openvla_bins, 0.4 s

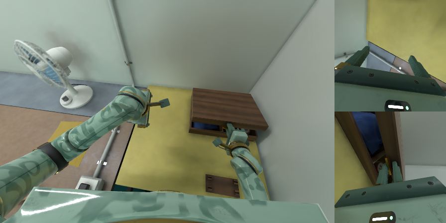R 287 76 612, 15 -49 86, 5 -86 -50, 14. L -80 -7 550, 8 6 99, -9 99 -5, 110. Base. Head 3 54. Camera 1440, 0 -58 -81

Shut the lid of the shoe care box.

127 133 133 131 128 128 32 128 128 128 128 128 128 255 128 128 128 128 128
